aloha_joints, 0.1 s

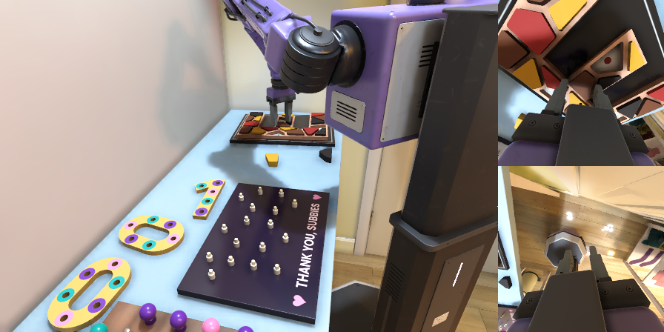R joints 163 0 -21 134 20 -35 -9, 353 -349 143, 0 0 -100, -21 -98 0, 33. L joints 117 8 37 88 -36 -57 72, 524 79 55, 0 0 -100, 11 -99 0, 50. Torso joints 741. Base. Camera -458 569 473, 82 -29 -49, -37 -93 -6
[2.048, 0.148, 0.643, 1.535, -0.623, -0.997, 1.264, 0.53, 2.849, 0.002, -0.360, 2.344, 0.354, -0.610, -0.149, 0.35, 0.741, 0.000, 0.000, 0.000]

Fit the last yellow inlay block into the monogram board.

[2.173, 0.191, 0.594, 1.707, -0.624, -0.934, 1.401, 0.53, 2.849, 0.002, -0.360, 2.346, 0.353, -0.608, -0.150, 0.35, 0.741, 0.000, 0.000, 0.000]
